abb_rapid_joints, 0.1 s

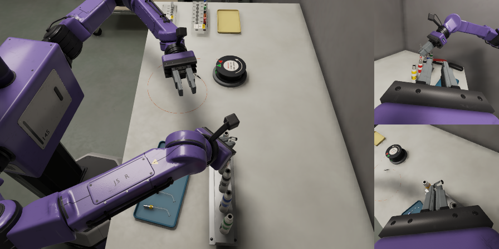R joints 120 27 67 74 117 55 -34, 658 -30 212, 39 59 -71, 83 -56 -1, 6. L joints 121 70 62 119 22 -22 89, 525 101 252, 42 -91 -2, -91 -42 0, 26. Torso joints 606. Camera 634 -388 816, -12 55 -83, 98 20 -1
T_ROB_R: MoveAbsJ [120.2,27.4,66.8,74.5,117.4,54.7,-34.5], vmax, fine, tool0;
T_ROB_R: g_MoveTo 6.1;
T_ROB_L: MoveAbsJ [121.4,69.6,61.7,118.5,21.8,-22.3,88.5], vmax, fine, tool0;
T_ROB_L: g_MoveTo 25.8;
Set_torso [605.9];

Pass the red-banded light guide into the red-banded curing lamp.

T_ROB_R: MoveAbsJ [120.0,27.3,66.6,74.7,117.4,54.2,-34.2], vmax, fine, tool0;
T_ROB_R: g_MoveTo 0.1;
